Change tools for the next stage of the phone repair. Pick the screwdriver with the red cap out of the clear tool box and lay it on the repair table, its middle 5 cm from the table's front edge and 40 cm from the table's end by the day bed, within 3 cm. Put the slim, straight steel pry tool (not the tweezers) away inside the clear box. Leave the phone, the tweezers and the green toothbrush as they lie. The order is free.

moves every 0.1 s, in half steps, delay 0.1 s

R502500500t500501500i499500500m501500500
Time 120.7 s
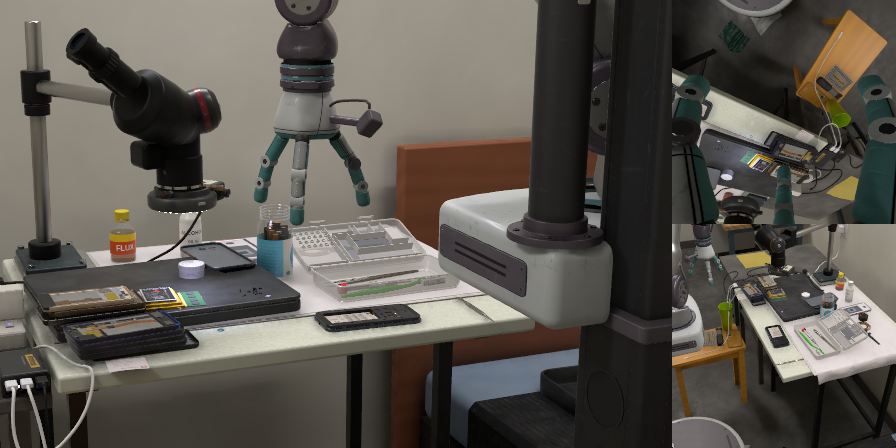C514 R493569561500600500407500463119t500431623i559534623m441534623e538475555

R506504515t500512500i490494500m510494500
R510508538500502500500
R514516565500506500500t500511499i491495499m509495499
R518522584500508500500t500507499i491495499m509495499
R522524597500508500500t500506500i490494500m510494500
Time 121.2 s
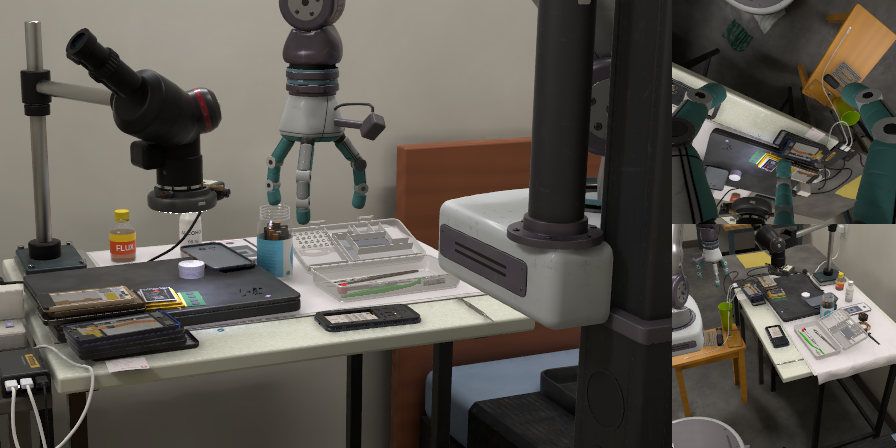C514 R495571570500600500406500465098t500444623i548528623m452528623e538476558

R524526601500510502500t500505500i489494500m511494500
R524526601500510502500t500505500i489494500m511494500
R521526603500512502500t500506500i490494500m510494500
R521526603500512502500t500508500i490494500m510494500
R523526603500514502500t500509500i490494500m510494500
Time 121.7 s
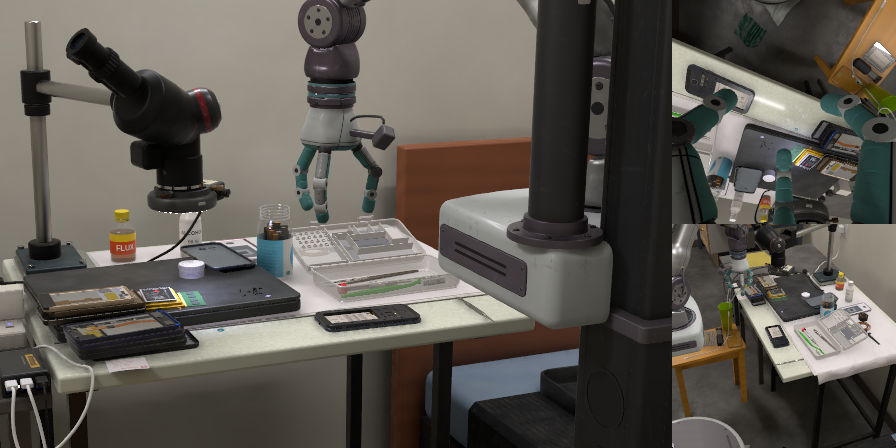C514 R501578597499600501404500474069t500453623i533519623m467519623e537480572

R523526603502514502500t500509500i490494500m510494500
R523526603502514502500t500511500i489494500m511494500
R522526601502514502500t500512500i489494500m511494500
R522526601500514500500t500512500i495497500m505497500
R521526603500514500500t500512500i495497500m505497500
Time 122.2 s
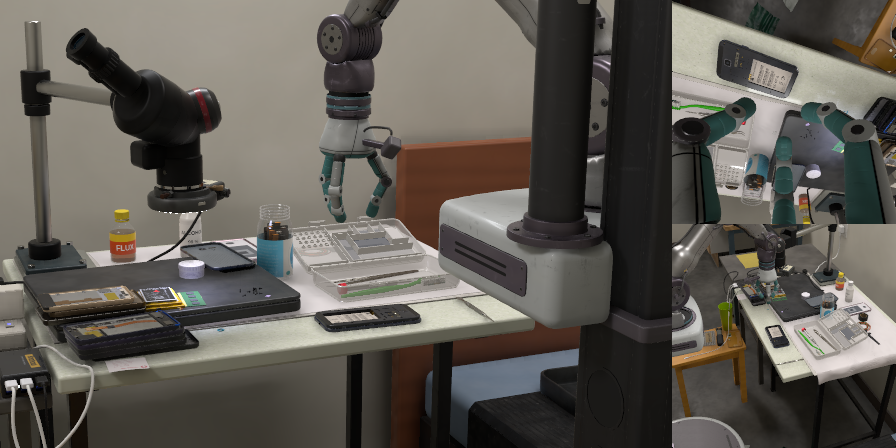C514 R507585623499600501401499486036t500469623i519511623m481511623e537489588

R523526603502512502500t500512500
R523526603504512503500t500508497i487493494m513493494
R523526603502512502500t500504500i499499500m501499500
R522534599502512500500t500509496i489494494m511494494
R519546590502510502500t500516493i483490489m517490489
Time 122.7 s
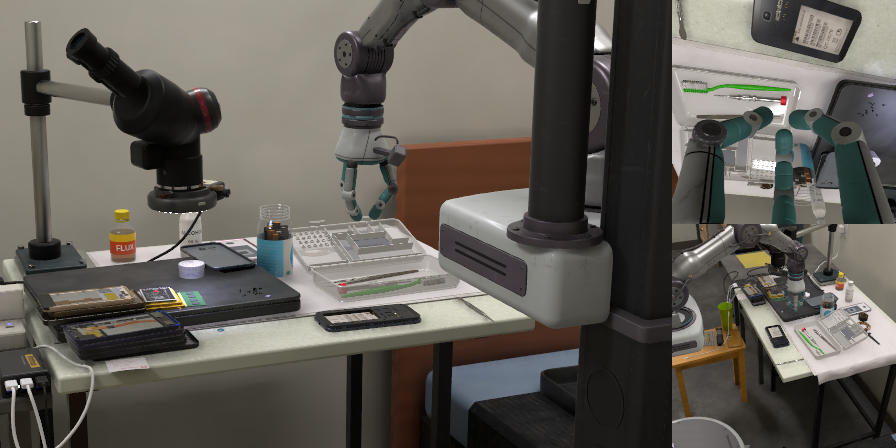C514 R513592650499600501400499497015t500483622i511506621m489506621e540505604

R516564572t500499501i504502502m496502502
R510578548502504500500t500493504
R506576527
R502562511
R502538502
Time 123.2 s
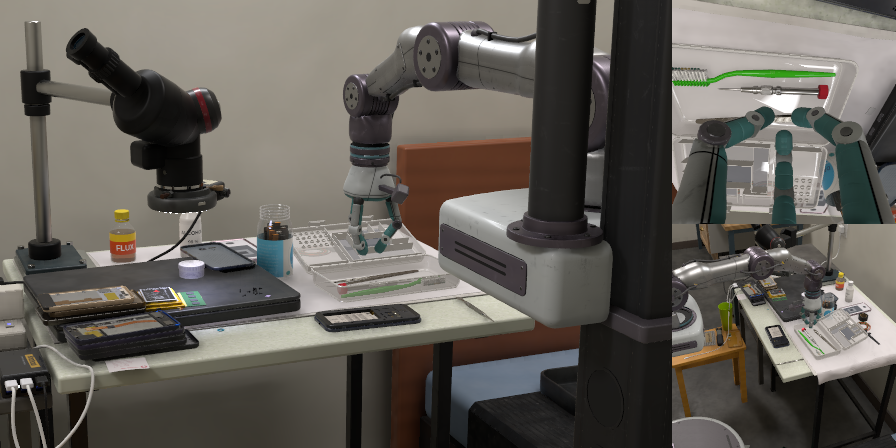C514 R516610663499600501400499501018t500483623i513508623m487508623e541532614

hold
R502502498
hold
hold
hold
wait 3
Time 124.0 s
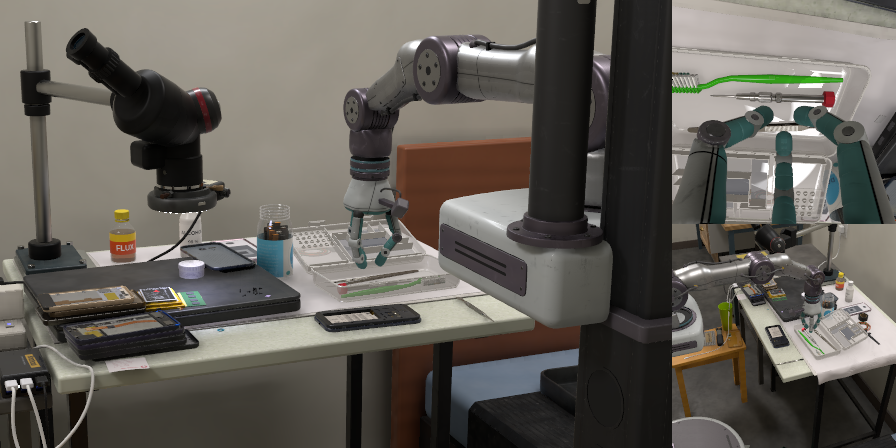C514 R516613663499600502400499501020t500483623i514508623m486508623e541536614

R504496499
hold
R502498498
hold
R502500498
R505504497
R505506497
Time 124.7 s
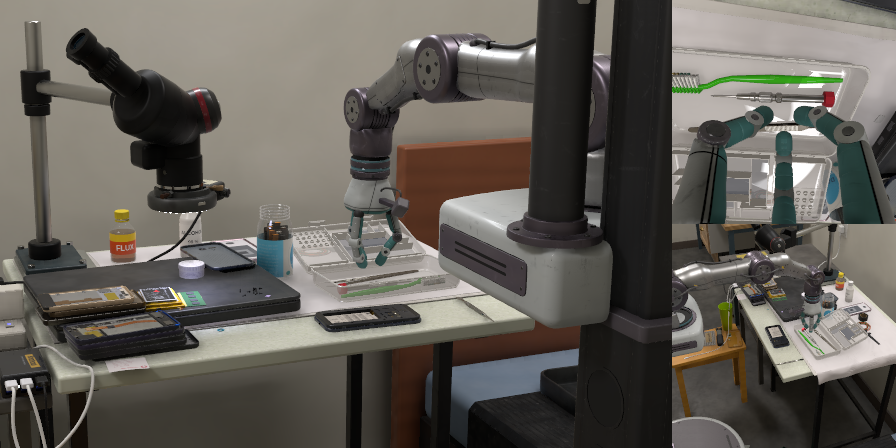C514 R516613663499600502400499501020t500483623i514508623m486508623e541536614

R505508497
R505510497
R505510497
R505508497
R505508497
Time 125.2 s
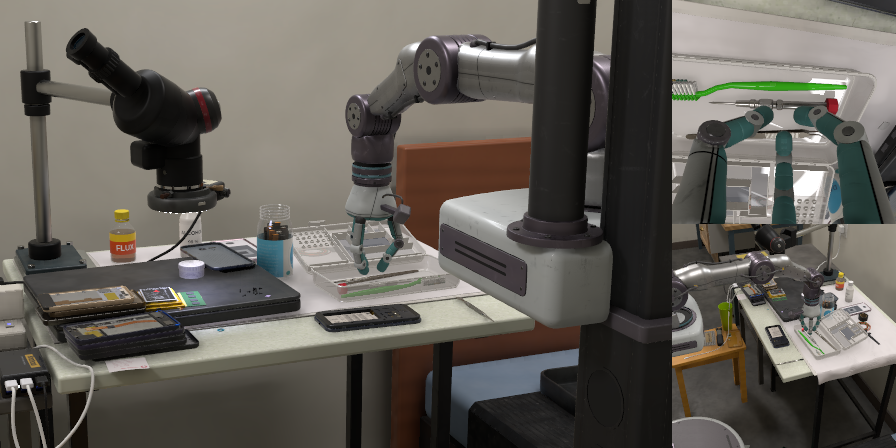C514 R516615663499600502400499501020t500483623i514508623m486508623e541536614

R504510499
R504510499
R502510498
R502508498
R502510498
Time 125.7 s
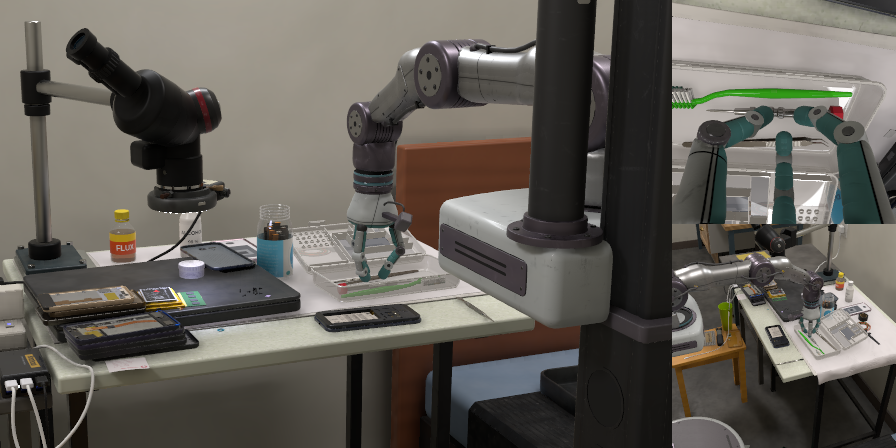C514 R517618663499600502400499501020t500483623i514508623m486508623e541538615

R502510498
R502510498
R500506500
R500504502
R500504502
